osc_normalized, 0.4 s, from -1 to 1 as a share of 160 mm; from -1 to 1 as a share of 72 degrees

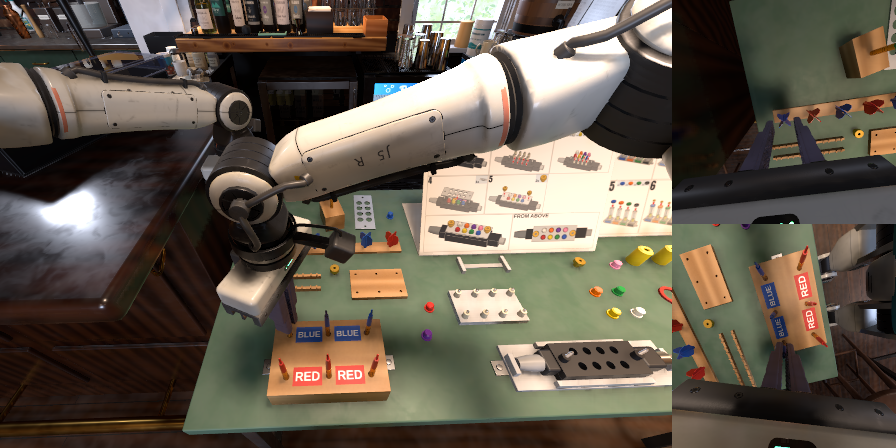R 353 82 952, 0 0 -100, -93 36 0, 6. L 577 180 931, 0 0 -100, 5 -100 0, 36. Base. Camera 152 2 1351, 72 1 -69, 2 -100 0

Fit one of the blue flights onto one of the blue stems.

[0.000, 0.000, 0.000, 0.000, 0.000, 0.000, 1.00, -0.007, 0.000, -0.179, -0.007, 0.001, 0.000, 0.44, 0.000, 0.000, 0.000]
